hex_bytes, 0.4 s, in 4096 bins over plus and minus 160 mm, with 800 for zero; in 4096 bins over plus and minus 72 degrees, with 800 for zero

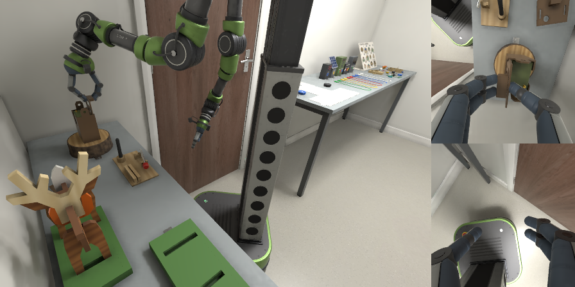R -85 660 1085, -32 95 -2, 16 7 98, 70, tips 0 -44 145, 12 43 146, -12 43 146. L -453 300 784, 3 100 1, -77 3 -64, 14, tips 0 16 145, 12 -15 146, -12 -15 145. Base. Camera 1312, 3 52 85, 100 -5 0

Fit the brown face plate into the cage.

8008008008008008007118008008008008008008008008007F882B955800800800FFF800800800800800800800800800800800800
